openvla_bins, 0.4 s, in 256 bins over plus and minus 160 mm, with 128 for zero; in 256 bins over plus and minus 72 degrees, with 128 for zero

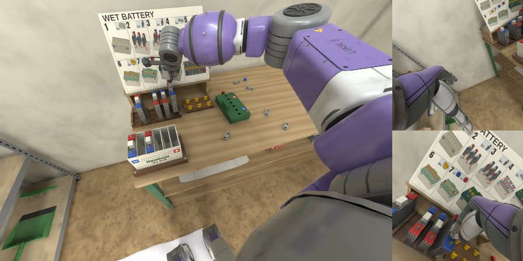R -113 -199 593, 1 60 80, -30 -76 57, 6, tips 16 31 124, 16 60 125, 6 45 63, -10 42 56. L -481 175 214, 0 60 80, 46 71 -53, 96, tips 15 12 123, 21 -106 124, 4 -106 125, -13 -107 122. Base. Head -27 53. Camera 1371, 0 -60 -80

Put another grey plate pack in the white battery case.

128 100 75 128 128 128 0 128 128 128 128 128 128 128 128 128 128 128 128 128 128 128 128 128 128 255 128 128 128 128 128 128 128 128 128 128 128 128 128 128 128 128 128
